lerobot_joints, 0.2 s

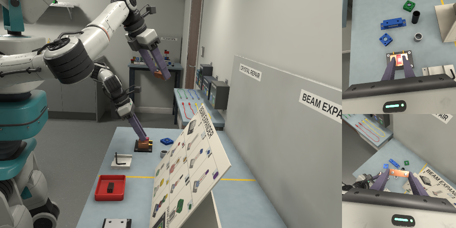R joints 102 36 -68 96 -98 91 36, 564 -123 345, 52 22 -83, 39 -92 0, 67. L joints 73 18 -86 101 -135 84 74, 525 1 49, 49 -8 -87, -16 -99 0, 26. Torso joints 389. Base. Camera 390 -1026 497, 23 92 -31, 97 -22 6
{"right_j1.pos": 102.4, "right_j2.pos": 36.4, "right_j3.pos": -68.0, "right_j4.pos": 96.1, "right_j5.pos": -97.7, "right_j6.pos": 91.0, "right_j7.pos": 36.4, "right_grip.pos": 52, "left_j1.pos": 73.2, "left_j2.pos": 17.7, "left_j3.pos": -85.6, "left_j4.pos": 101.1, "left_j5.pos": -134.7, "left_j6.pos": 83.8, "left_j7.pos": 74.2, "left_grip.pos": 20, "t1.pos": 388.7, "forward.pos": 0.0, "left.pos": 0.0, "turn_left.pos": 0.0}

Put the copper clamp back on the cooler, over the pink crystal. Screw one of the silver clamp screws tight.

{"right_j1.pos": 102.5, "right_j2.pos": 36.5, "right_j3.pos": -68.0, "right_j4.pos": 96.2, "right_j5.pos": -97.7, "right_j6.pos": 91.0, "right_j7.pos": 36.5, "right_grip.pos": 44, "left_j1.pos": 74.4, "left_j2.pos": 17.7, "left_j3.pos": -84.6, "left_j4.pos": 101.8, "left_j5.pos": -133.3, "left_j6.pos": 85.1, "left_j7.pos": 73.9, "left_grip.pos": 20, "t1.pos": 388.8, "forward.pos": 0.0, "left.pos": 0.0, "turn_left.pos": 0.0}
